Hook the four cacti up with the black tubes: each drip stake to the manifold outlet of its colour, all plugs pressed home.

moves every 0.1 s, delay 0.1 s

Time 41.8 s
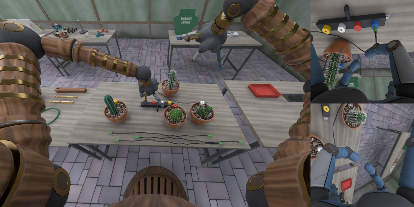C551 R558566394500582557560454565025t500478663i644500659m500522663r356500659e641554312 L491633392512586549428542445025t500522663i645500658m500478663r354500658e387535339

L527490507502489483500e500523506
L515495504502494489500e499516503
L505498501502498495500
L500499499501499498500
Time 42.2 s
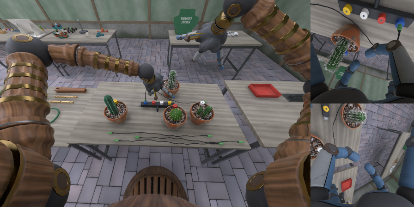C551 R558566394500582557560454565025t500478663i644500659m500522663r356500659e641554312 L501629395522581554447557437025t500522663i646500658m500478663r354500658e387541340

L499500498
hold
hold
hold
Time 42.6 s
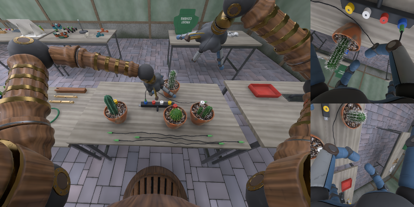C551 R558566394500582557560454565025t500478663i644500659m500522663r356500659e641554312 L502629395523581554448557437025t500522663i646500658m500478663r354500658e387542340

R499497499 L499498499
R499493499e499494501 L499493499e500495501
R499486498e499487501 L499486499e501488501
R499480498e499482502 L500480499e501483501
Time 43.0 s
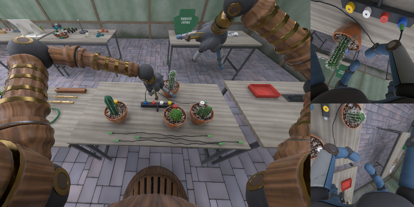C551 R558566394500582557560454565025t500478663i644500659m500522663r356500659e641553311 L501629395523581554448557437025t500522663i646500658m500478663r354500658e387542340

R499476498e498479502 L500476498e501480500
R499475499e497479503 L499476499e500480500
R499477499e498480503 L499477499e500481500
R499479499e498481502 L499478499e500482501
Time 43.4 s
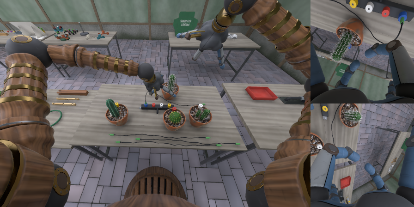C551 R558564394500582557560454565025t500478663i644500659m500522663r356500659e641552312 L502627395523581554448557437025t500522663i646500658m500478663r354500658e387541340

R499478498e498480502 L499478499e501481501
R499477498e498480502 L500478499e501480501
R499478498e498480502 L500479499e501481501
R499480499e499481502 L499480498e500482501
